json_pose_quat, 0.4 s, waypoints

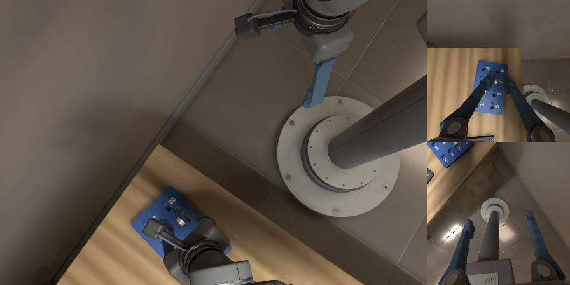R 391 -141 304, 0 0 -100, 0 -100 0, 124. L 679 7 132, 19 -46 -87, -93 -37 0, 20. Camera 604 33 890, -7 -17 -98, -92 40 0
{"right": {"position": [0.391, -0.141, 0.304], "rotation": [0.001, -1.000, 0.001, 0.000], "gripper": 0.124}, "left": {"position": [0.679, 0.007, 0.132], "rotation": [0.144, 0.800, -0.542, 0.214], "gripper": 0.020}}

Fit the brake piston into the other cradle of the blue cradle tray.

{"done": true}
